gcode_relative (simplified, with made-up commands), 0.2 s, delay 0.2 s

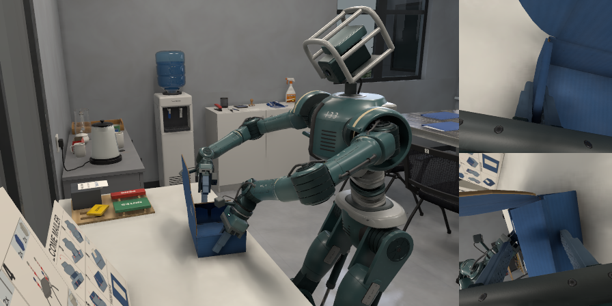R 501 -120 100, 15 86 -49, 0 -50 -87, 74. L 504 106 29, 57 -1 -82, 0 -100 1, 9. Base. Camera 695 1235 635, -20 -94 -26, -98 21 -2

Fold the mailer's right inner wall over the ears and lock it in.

T1 G91 G1 X-0.5 Y2.0 Z-6.1 A-8.1 B-0.3 C0.0 S48.8
T2 G91 G1 X0.0 Y0.0 Z0.0 A0.0 B0.0 C0.0 S6.4
